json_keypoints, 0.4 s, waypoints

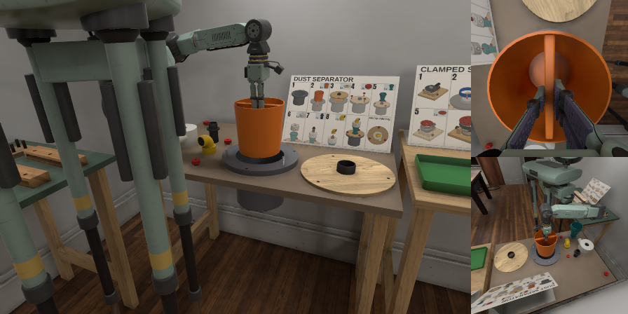R 384 -399 204, 1 0 -100, -90 44 0, 13. Base. Camera -599 -297 437, 92 -1 -40, -3 -100 -5
{"arm": {"points": [383.3, -399.6, 323.9, 398.6, -406.4, 203.9, 369.3, -392.0, 203.8]}, "base": [0.0, 0.0, 0.000]}

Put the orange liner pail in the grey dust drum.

{"arm": {"points": [385.6, -397.5, 178.1, 394.3, -401.8, 58.1, 376.2, -393.2, 58.1]}}
